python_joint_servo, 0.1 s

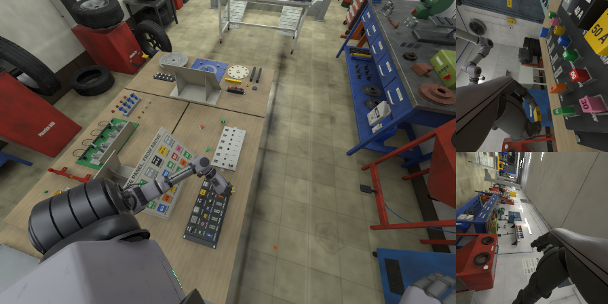R joints -11 52 135 154 46 -163, 509 -376 1269, 72 -62 -30, 67 53 52, 96, tips 15 -12 123, 26 105 124, 5 106 125, -16 106 122, -40 102 103. L joints -14 24 99 86 -73 -139, 353 219 934, 58 -41 -70, 44 88 -15, 13, tips 13 -27 124, 22 -67 126, 5 -44 67, -12 -42 59, -28 -39 53. Torso joints 667. Base. Camera 201 51 1763, 31 38 -87, 78 -63 0
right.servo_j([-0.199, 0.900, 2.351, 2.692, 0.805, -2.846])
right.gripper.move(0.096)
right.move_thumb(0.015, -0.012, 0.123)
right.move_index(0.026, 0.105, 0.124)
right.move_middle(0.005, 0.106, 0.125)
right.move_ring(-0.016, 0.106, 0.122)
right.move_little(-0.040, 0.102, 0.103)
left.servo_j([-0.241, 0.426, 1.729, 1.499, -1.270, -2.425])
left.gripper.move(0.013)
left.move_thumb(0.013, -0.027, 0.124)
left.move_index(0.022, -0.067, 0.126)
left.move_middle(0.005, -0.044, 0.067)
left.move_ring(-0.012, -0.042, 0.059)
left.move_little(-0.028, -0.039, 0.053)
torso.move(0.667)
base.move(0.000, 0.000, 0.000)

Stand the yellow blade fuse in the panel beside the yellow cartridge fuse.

left.servo_j([-0.243, 0.425, 1.737, 1.493, -1.271, -2.398])
left.gripper.move(0.000)
left.move_thumb(0.014, -0.033, 0.123)
left.move_index(0.022, -0.061, 0.125)
